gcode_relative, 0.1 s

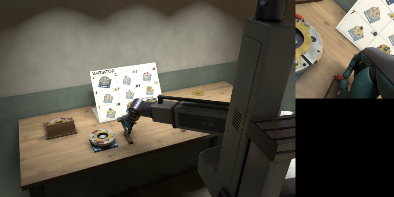R 538 438 876, 0 0 -100, 98 22 -1, 0, tips 18 37 104, 20 55 103, 6 33 80, -8 30 72, -17 30 64. Base. Camera -611 586 1674, 87 -19 -46, -21 -98 2

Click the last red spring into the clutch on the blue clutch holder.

G91 G1 X-0.7 Y2.4 Z9.8 A-0.1 B0.0 C2.7 S0.0
